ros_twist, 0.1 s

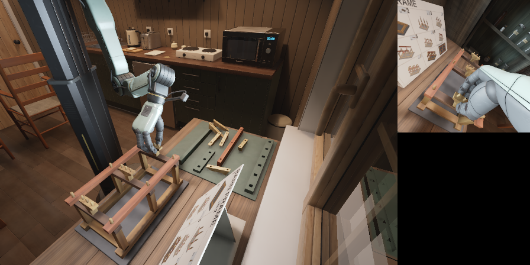R 354 -409 146, 2 1 -100, -52 -86 -2, 15, tips 19 37 149, 31 70 150, 8 71 150, -14 46 70. Base. Camera 533 -960 594, -1 82 -57, 100 1 -2

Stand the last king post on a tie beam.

twist: {linear: {x: 0.000, y: 0.000, z: 0.000}, angular: {x: 0.00, y: 0.00, z: 0.00}}
gripper: {position: 0.015}
thumb: {thumb_x: 0.000, thumb_y: 0.000, thumb_z: 0.000}
index: {index_x: 0.000, index_y: 0.000, index_z: 0.000}
middle: {middle_x: 0.000, middle_y: 0.000, middle_z: 0.000}
ring: {ring_x: 0.000, ring_y: 0.000, ring_z: 0.000}
cmd_vel: {linear: {x: 0.000, y: 0.000}, angular: {z: 0.00}}
